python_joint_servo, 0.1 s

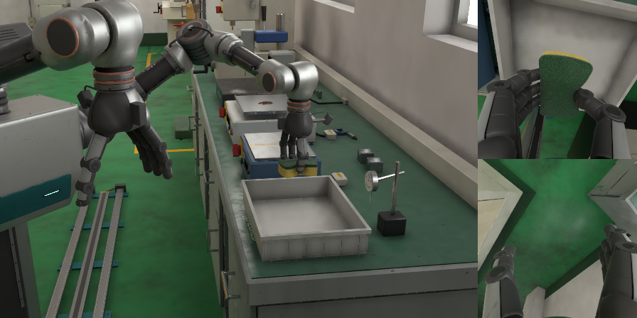R joints 128 1 -139 23 -34 110 105, 660 -124 362, 0 0 -100, 0 100 0, 126, tips 0 -75 145, 23 74 147, 0 74 147, -23 74 147. L joints -29 131 21 91 126 -77 156, 557 537 167, 0 0 -100, 77 -63 0, 36, tips 0 27 143, 23 -26 145, 0 -26 146, -23 -27 146. Torso joints 532. Base. Camera 1303 -636 696, -59 73 -35, 78 63 0
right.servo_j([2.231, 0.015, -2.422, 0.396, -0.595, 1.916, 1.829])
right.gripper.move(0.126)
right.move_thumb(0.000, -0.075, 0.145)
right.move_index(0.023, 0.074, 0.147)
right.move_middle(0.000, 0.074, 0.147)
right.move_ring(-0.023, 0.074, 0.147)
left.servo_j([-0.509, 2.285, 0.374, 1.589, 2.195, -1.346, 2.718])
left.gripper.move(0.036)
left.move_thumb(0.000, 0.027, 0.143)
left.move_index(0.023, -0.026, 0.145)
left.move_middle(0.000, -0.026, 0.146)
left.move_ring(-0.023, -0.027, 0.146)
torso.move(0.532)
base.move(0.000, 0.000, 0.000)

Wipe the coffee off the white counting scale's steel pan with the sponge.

right.servo_j([2.230, 0.014, -2.423, 0.393, -0.595, 1.917, 1.828])
left.servo_j([-0.375, 2.223, 0.303, 1.622, 2.171, -1.413, 2.708])
left.gripper.move(0.023)
left.move_thumb(0.000, 0.024, 0.143)
left.move_index(0.023, -0.023, 0.145)
left.move_middle(0.000, -0.022, 0.146)
left.move_ring(-0.023, -0.023, 0.146)
